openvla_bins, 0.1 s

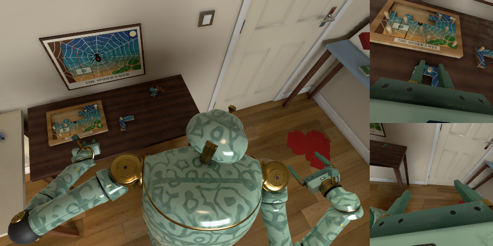R 488 160 877, -22 -55 81, 87 -48 -8, 110. L -473 99 1059, -30 -27 91, 94 -23 24, 32. Base. Camera 1035, 9 -51 -85

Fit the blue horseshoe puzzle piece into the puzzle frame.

128 128 128 128 128 128 255 128 129 130 128 128 128 75 128 128 128
